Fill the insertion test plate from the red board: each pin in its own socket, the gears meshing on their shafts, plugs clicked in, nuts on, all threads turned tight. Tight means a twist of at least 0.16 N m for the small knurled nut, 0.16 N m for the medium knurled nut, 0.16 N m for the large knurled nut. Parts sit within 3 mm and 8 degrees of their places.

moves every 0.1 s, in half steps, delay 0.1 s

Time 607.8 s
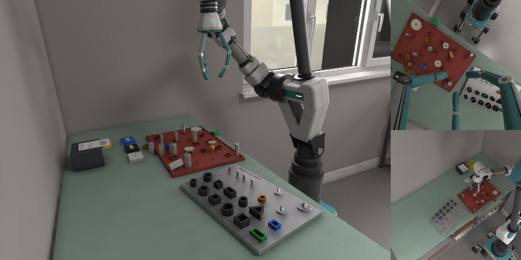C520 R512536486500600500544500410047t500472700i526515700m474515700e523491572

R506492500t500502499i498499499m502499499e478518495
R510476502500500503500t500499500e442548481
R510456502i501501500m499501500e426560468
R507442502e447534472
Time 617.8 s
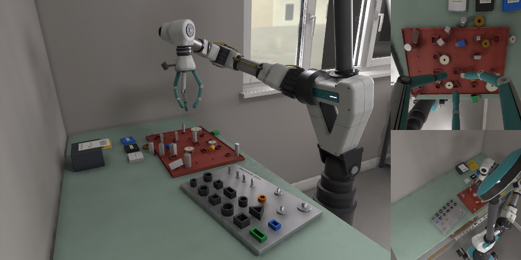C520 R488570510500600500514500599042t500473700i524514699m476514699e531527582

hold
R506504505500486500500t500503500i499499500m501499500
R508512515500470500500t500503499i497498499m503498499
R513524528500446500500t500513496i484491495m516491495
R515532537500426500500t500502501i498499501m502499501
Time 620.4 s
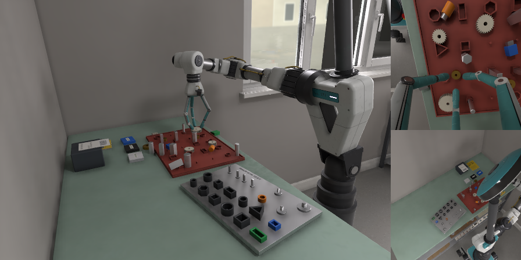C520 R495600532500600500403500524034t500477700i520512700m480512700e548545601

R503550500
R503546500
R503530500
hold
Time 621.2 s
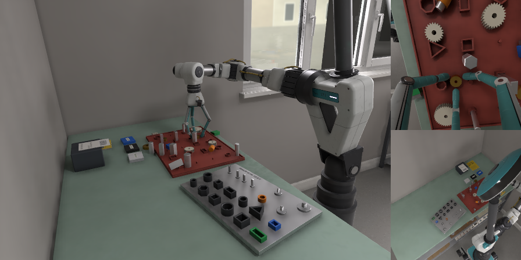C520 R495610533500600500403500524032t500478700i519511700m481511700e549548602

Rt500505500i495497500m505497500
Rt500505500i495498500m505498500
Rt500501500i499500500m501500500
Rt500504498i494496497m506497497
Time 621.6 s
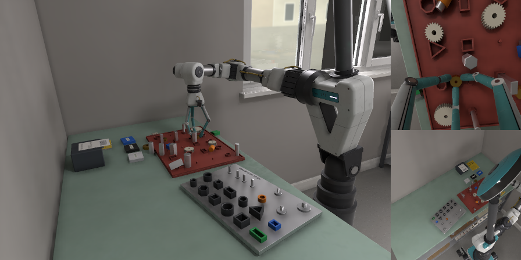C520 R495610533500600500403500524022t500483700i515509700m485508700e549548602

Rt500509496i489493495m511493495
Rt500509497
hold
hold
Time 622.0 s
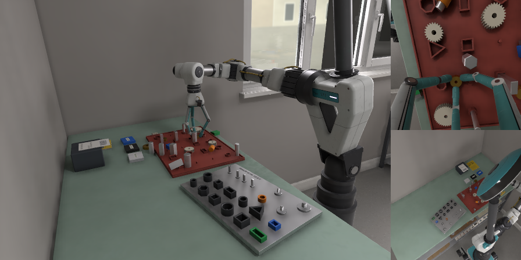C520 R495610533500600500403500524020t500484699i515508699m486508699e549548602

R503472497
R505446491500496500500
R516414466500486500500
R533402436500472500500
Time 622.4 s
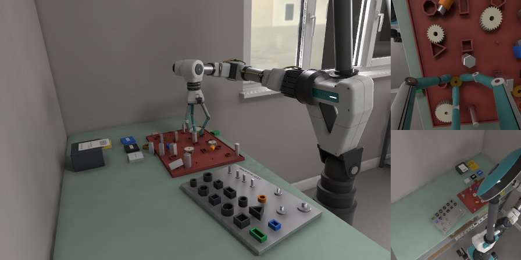C520 R495604532500600499403500522020t500484699i515508699m486508699e548547602

R552418396501454501500
R568448367503442500500e431456439
R576474348501432499500
R582488340501428499500
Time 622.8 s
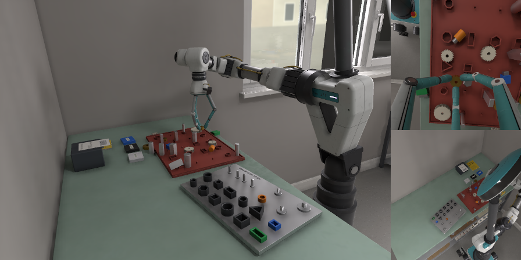C520 R502595517500600500400500500020t500484699i515508699m486508699e541542596

R583494338499428499500
R586498338499428499500e417464389
R586498338499428499500
R586498338499426499500
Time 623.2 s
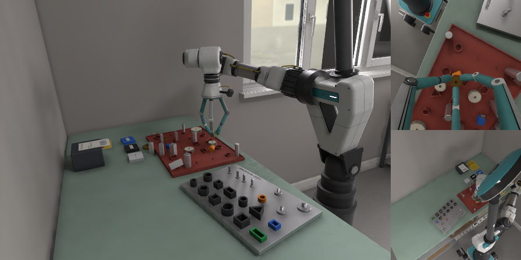C520 R514594492500600501408500462020t500484699i515508699m486508699e527536580

R584498337499426499500
R584498337499426499500e437476339
R584498337499428499500e448478333
R584498337497428500500e462480327
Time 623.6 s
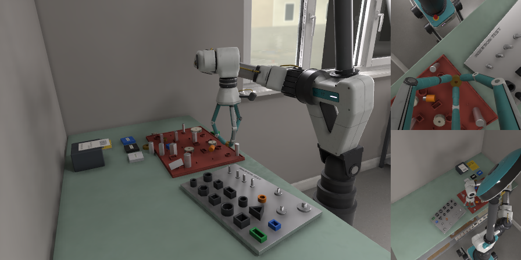C520 R526594466500600501430501429020t500484699i515508699m486508699e515530556

R584498337497428500500e473488323
R584498337497426500500e486492324
R584498337499426499500e498500319
R583498338499428499500e511504322
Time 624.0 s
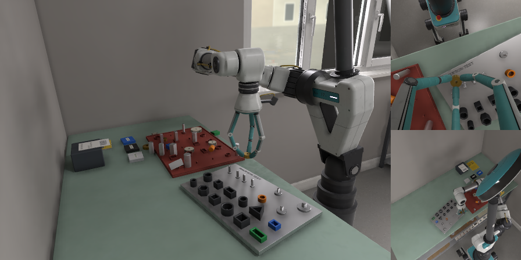C520 R538594441500600501462501408020t500484699i515508699m486508699e509527527

R582508345499432499500e522510332
R574518360497438500500e527514353
R556536398497454500500
R535548437497470500500
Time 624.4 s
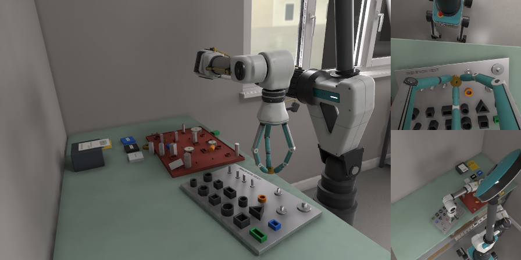C520 R550596417501600501497501400020t500484699i515508699m486508699e512527499

R517540472
hold
hold
hold
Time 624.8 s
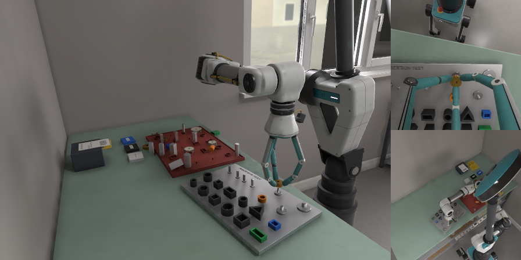C520 R552602412501600500507500400020t500484699i515508699m486508699e513531491

hold
hold
R504504498i489495496m509493497
R504508498
R504512498
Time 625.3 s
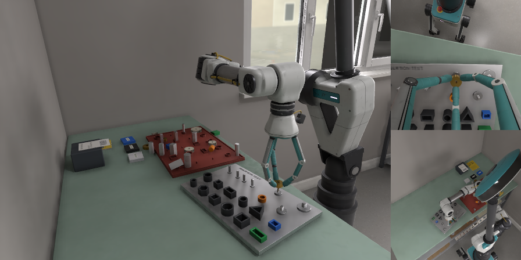C520 R553602412501600500507500400020t500484699i514509699m486508699e513531491

R503512500
R503512500
R503514500
R501514499
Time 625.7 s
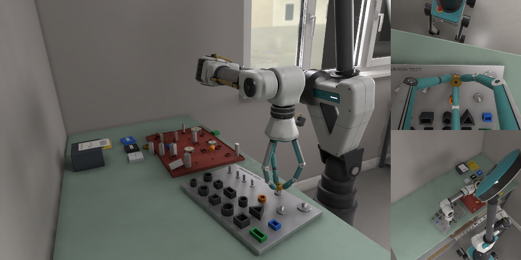C520 R553604412501600500507500400020t500484699i514509699m485508699e513532491

R503514497t500507498i490493497m511494496
hold
hold
hold
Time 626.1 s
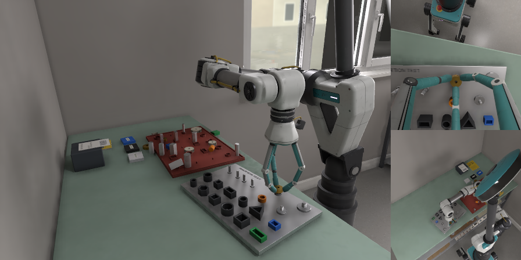C520 R553606412501600500507500400020t500484699i515508699m486507699e512534491

R501500499499500501500t500510497i487493495m511493496
R501500499499508501500t500511497i486493495m512492495
R501500499500546503500m513492495
R501500499501590501500i486492495
R501500499501626501500e506474503
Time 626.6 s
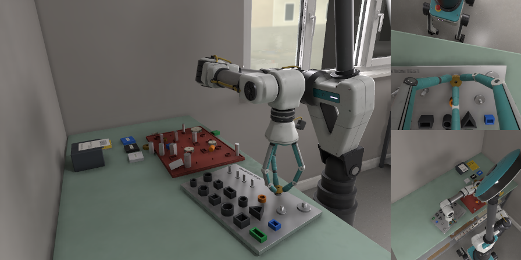C520 R553606412500600500501500400019t500484699i515508699m487507699e512533491

R501500499500644500500
R501500499500652500500
R504500498500654500500i484494495m511492496
R503500497500656500500e509470502
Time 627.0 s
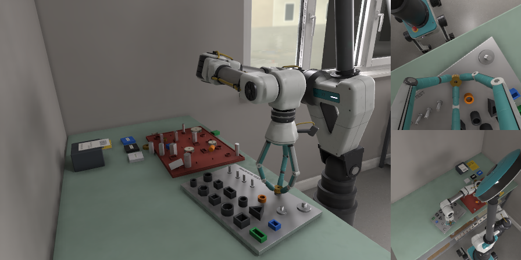C520 R553607412500600500429500430019t500484699i515507699m487508699e514528491

R503500497500656500500
R501500499501656501500
R501500499500654500500e513464501
R501500499500654500500i486493495m513492495
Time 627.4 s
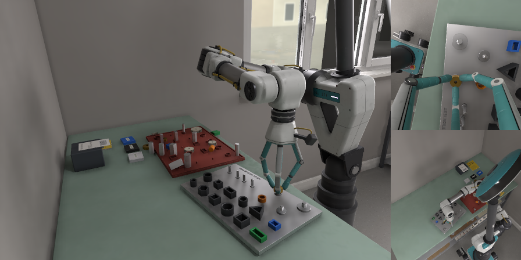C520 R553607412500600500400500495019t500484699i514508699m486507699e515524491

R501500499500654500500
R501500499500656500500e514460502
R501500499500656500500
R501500499501656501500
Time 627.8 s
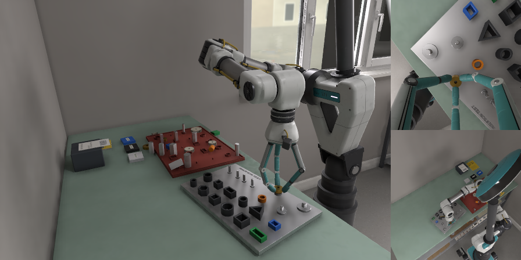C520 R553607412500600500428500570019t500484699i514508699m486507699e517518492

R501500499500654500500e521458500
R501500499500654500500
R501500499500654500500
R501500499500656500500e530452497
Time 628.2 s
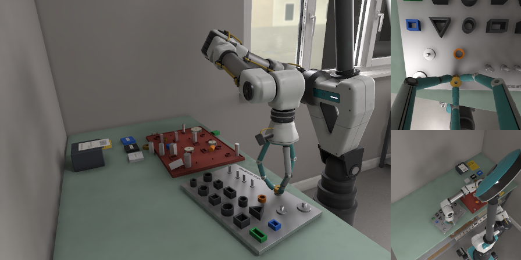C520 R553607412500600500513500599019t500484699i514508699m486508699e521509492

R501500499501656499500
R501500499501656499500e539444495
R501500499500654500500
R503500500501654501500
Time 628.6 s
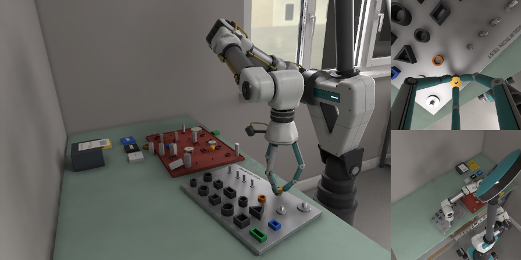C520 R553607412501600500576500565019t500485699i514508699m486508699e525503491

R503500500501654501500
R501500499500656500500
R501500499500656500500
R503500500500656500500
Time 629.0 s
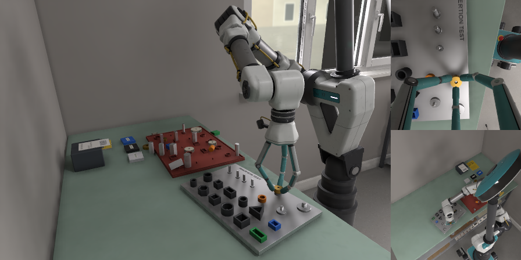C520 R553607412500600500599500489019t500484699i514508699m486508699e533494489

R503500497500648500500t500507498i489494496m509493496
R503500497500608500500t500503499i496498499m503498499
R501500499500564500500t500499500i501500500m500501500
R501500499t500499500i501501500m499501500
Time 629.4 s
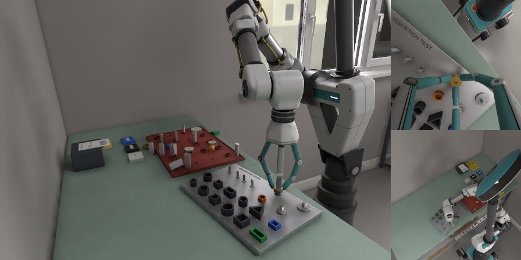C520 R553607412500600500563500422020t500484699i515507699m486508699e542486487

Rt500499500i501502500m498501500
Rt500498500i501502500m497501500
Rt500496500i503503500m496502500
Rt500496500i503502500m496502500
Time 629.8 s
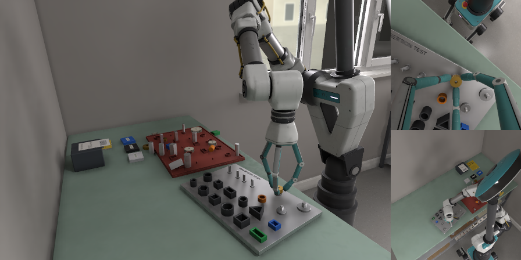C520 R553607412500600500553500415026t500481699i517510700m484510699e544485487

hold
hold
R503498500500492500500
R503498500500454500500
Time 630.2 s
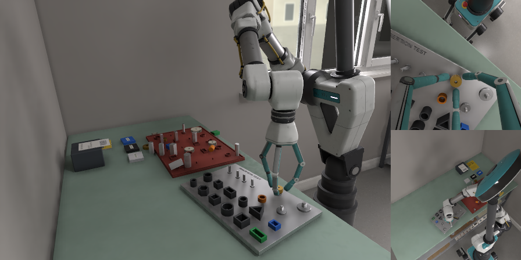C520 R553607412500600500554500416033t500478699i520511700m480512699e544485487

R503500500500408500500
R501500499500372500500e441546515
R501500499500356500500
R501498499500348500500
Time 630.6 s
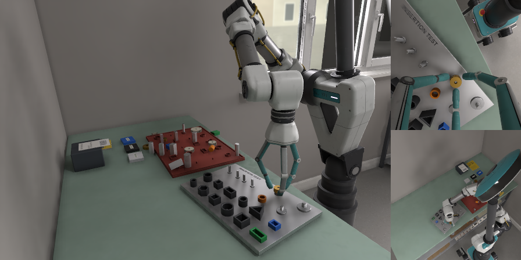C520 R553607412500600500585500448033t500478699i520511700m480512699e539489488

R501498499500346500500
R501500499500346500500
R501500499499346501500e451560510
R501500499499344501500
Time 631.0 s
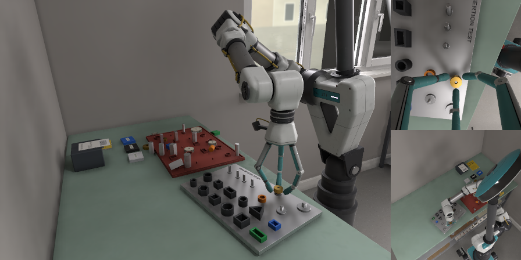C520 R553607412501600500596499527033t500478699i520511700m480512699e529498490

R501500499499344501500
R501498499500344500500e465554503
R503500500500344500500
R504498498500344500500
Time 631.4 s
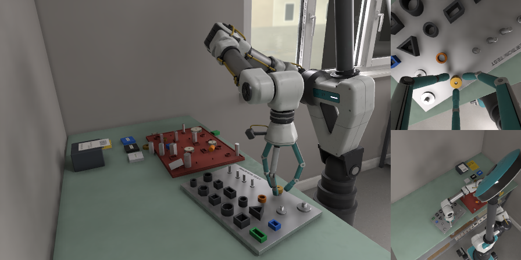C520 R553607412501600500545500589033t500478699i520511700m480512699e523507491

R504500498500344500500
R501500499500346500500e476550500
R501500499499346501500
R503498500499346501500
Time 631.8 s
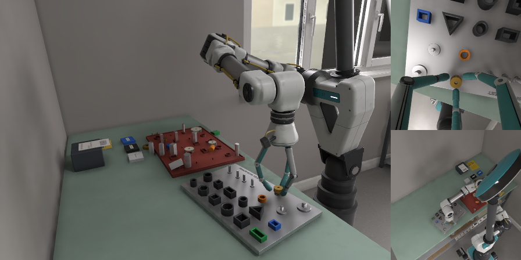C520 R553607412501600501464500593033t500478699i520511700m480512699e519515491

R503498500500344500500
R503500500500344500500e483542501
R501500499500344500500
R503500500500344500500
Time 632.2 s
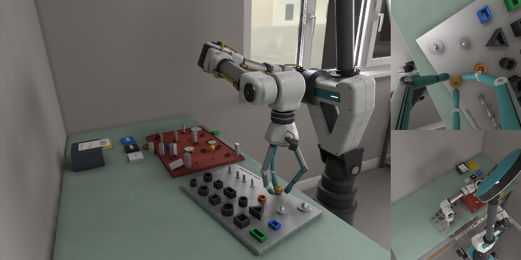C520 R553607412500600500407500536033t500478699i520511700m480512699e516521491

R503498500500344500500
R503500500500344500500e487536502
R504500498500344500500
R503500497500344500500
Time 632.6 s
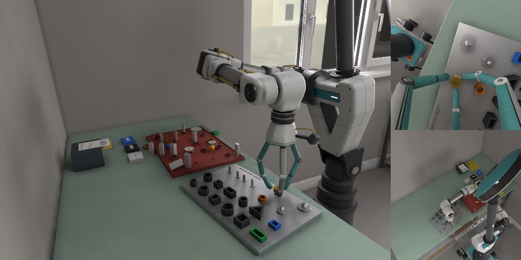C520 R553607412500600500410500455033t500478699i520511700m480512699e514527491

R503498497500344500500t500502500i497499500m502499500
R501498499500344500500t500505500i495497500m504498500e493530499
R503498500499352501500
R503500500499390501500t500505500i496497500m504498500
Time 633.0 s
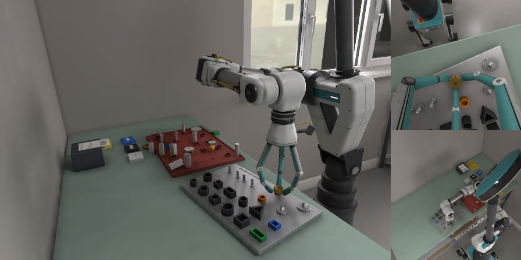C520 R553608412500600500482500402025t500482699i516509700m484510699e512533491

Rt500505500i499499500m503498500
R501500499500472500500t500499500m503498500
Rt500502499i496497498m503498499
Rt500507497i490494496m508496497
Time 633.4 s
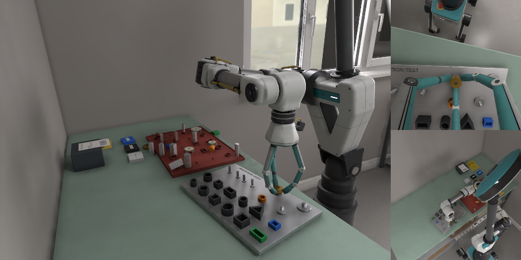C520 R553608412500600499510499401022t500482700i515509700m485508699e512534491

Rt500512496i486491494m512494495
Ri486491495m513494496
R503498500501508501500t500511497i486491495
R503498500501546501500m512494496
R503498500501592501500
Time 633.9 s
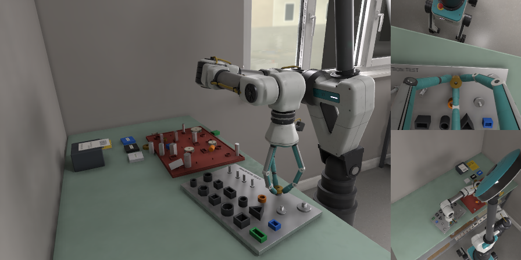C520 R553608412500600500509500400019t500484699i514508699m486508699e512534491

R501498499500628500500m512493495e504476504
R501498499500646500500
R501498499500652500500
R503498497500654500500
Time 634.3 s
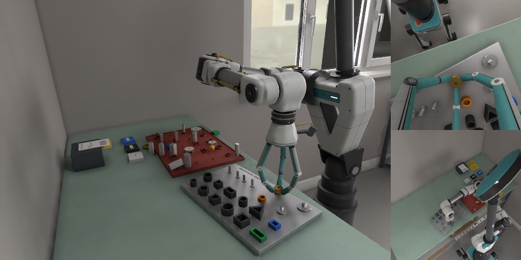C520 R553608412499600500447500415019t500484699i515507699m487509699e513531491

R503498497500654500500e507470504
R503498497500656500500
R501498499500656500500
R501498499500656500500i485493495m511492496
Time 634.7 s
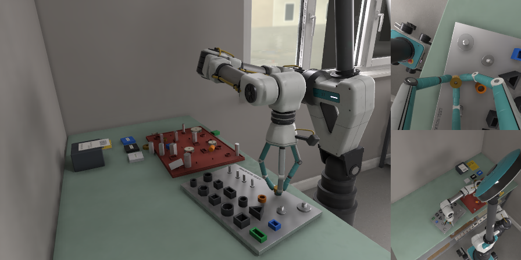C520 R553608412500600500402500481019t500484699i514507699m487509699e514527491

R501498499500656500500e510464506
R501498499500656500500
R503498500501656501500
R503498500500656500500e514460502
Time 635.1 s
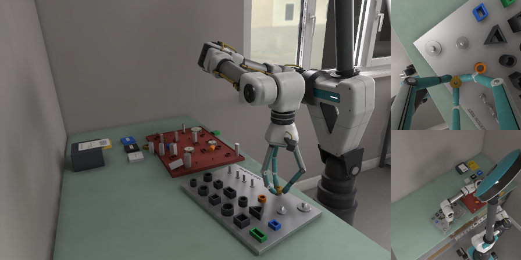C520 R553608412500600500427500568019t500484699i514508699m486508699e517520491

R503498500500656500500
R503498500500656500500e521452503
R501498499500656500500
R501498499501656499500
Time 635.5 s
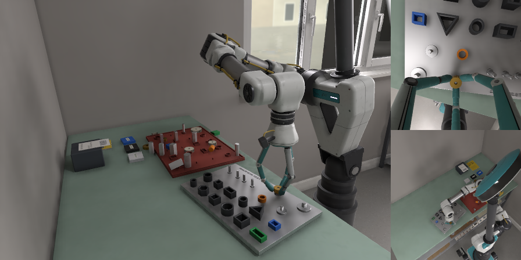C520 R553608412500600500501500600019t500484699i514508699m486508699e520512491

R503498500501656499500
R503498500501656499500e531450498
R503498500501656501500
R503498500501656501500
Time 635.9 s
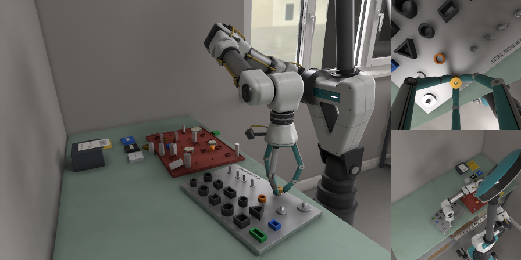C520 R553608412501600500567500574019t500484699i514508699m487508699e523507491

R503498500501656501500
R503498500500656500500
R503498500500654500500
R504498498500654500500e554444487
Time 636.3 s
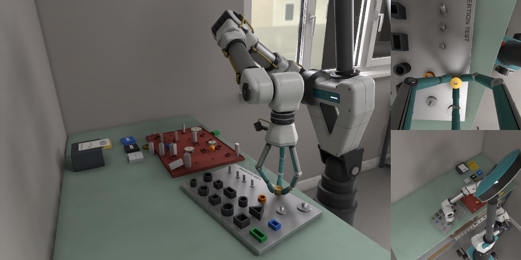C520 R553608412500600500599500490019t500484699i514508699m486508699e531496490

R504498498500656500500
R504498498500648500500t500508498i489494497m509494497
R501498499500610500500t500503499i496498499m503498499
R501498499500564500500t500499500i501500500m500501500
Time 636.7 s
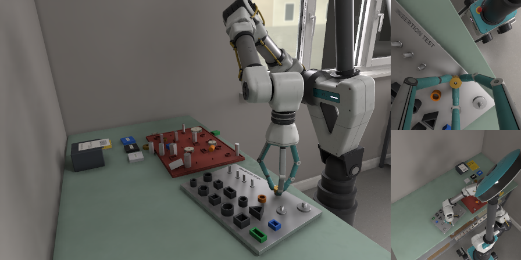C520 R553608412500600499569500428019t500484699i513508700m486508699e539489488

R501498499500528500500i501501500m499501500
Rt500499500i501501500m499501500
Rt500498500i502502500m498501500
Rt500496500i503502500m496502500
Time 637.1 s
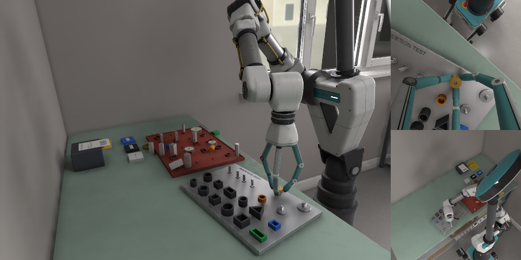C520 R553608412500600499554500416024t500482699i516509700m485509699e542486487

Ri504502500m497501500
Rm498501500
Rt500499500
R503498500500492500500
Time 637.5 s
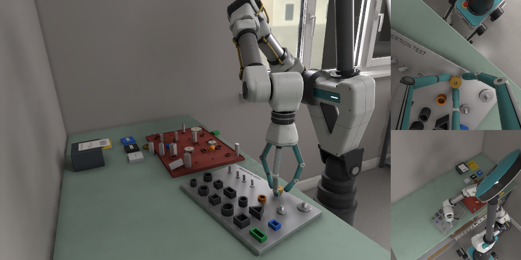C520 R553608412500600499554500416032t500478699i520511700m481511699e542486487

R503498500500454500500m499500500
R503498500500410500500
R501498499500372500500
R501500499500354500500
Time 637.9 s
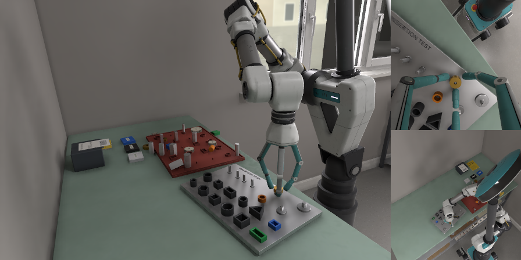C520 R553608412500600499574499433033t500477699i520511700m480511699e540488488

R501498499500348500500
R501498499499346501500
R501498499499346501500e451558510
R501498499499346501500
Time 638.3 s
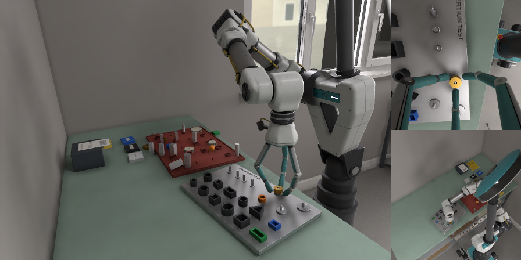C520 R553608412501600499598499518033t500477699i520511700m480511699e528499491

R501498499500344500500
R501498499500344500500
R501500499500344500500e466556502
R503500500499344501500
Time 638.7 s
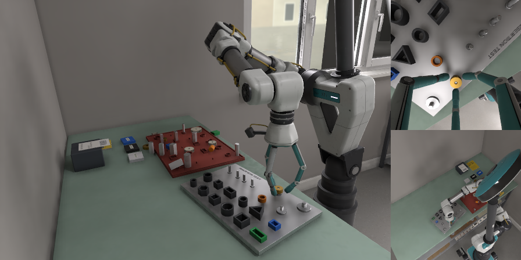C520 R553608412501600500553499585033t500477699i520511700m480511699e522508491

R503498500499344501500
R503498500499344501500
R501498499499346501500e477550498
R503500497500346500500
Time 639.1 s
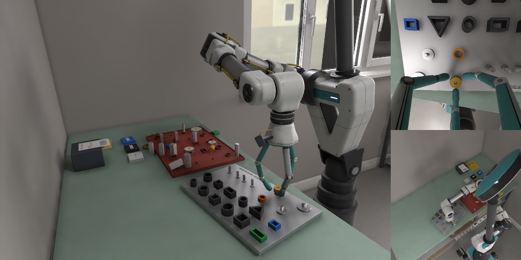C520 R553608412501600500473500596033t500477699i520511700m480511699e518516492

R504498498500344500500
R504500498500344500500e483544498
R501500499500344500500
R501498499499344501500
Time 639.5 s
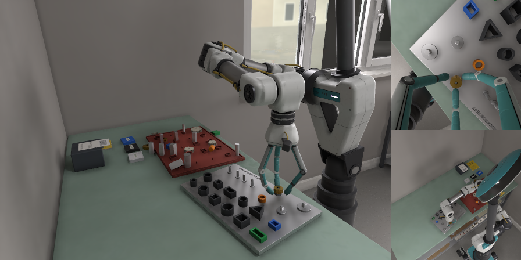C520 R553608412500600501411500545033t500477699i520511700m480511699e515523491

R503498500499344501500e489532501
R503498500500344500500
R503498500500344500500
R501500499500344500500
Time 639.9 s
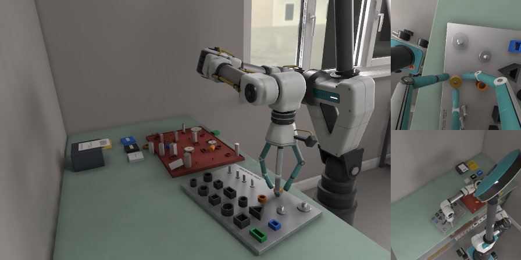C520 R553608412500600500403500474033t500477699i520511700m480511699e514526491

R501498499500344500500e492532500
R503498500500344500500t500503500i497499500m502499500
R503498500500344500500t500505500i495497500m504498500
R503500500500352500500t500505500i495497500m504498500
